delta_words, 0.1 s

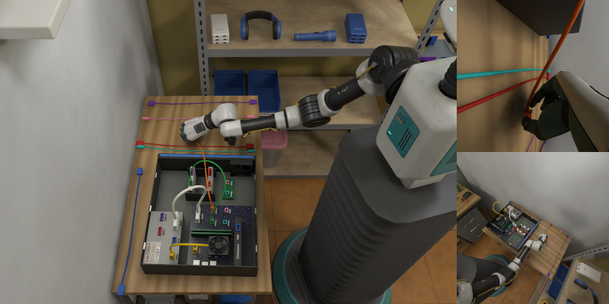R -161 1197 970, -40 75 53, -81 -1 -59, 9, tips 15 30 124, 15 63 125, 6 44 75, -10 40 66, -22 39 60. Base. Camera 1215, 0 81 59, 100 0 0

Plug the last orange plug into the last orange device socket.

R down 3 open 1t500500500i500500500m500500499r500500500l500500500 B500500500
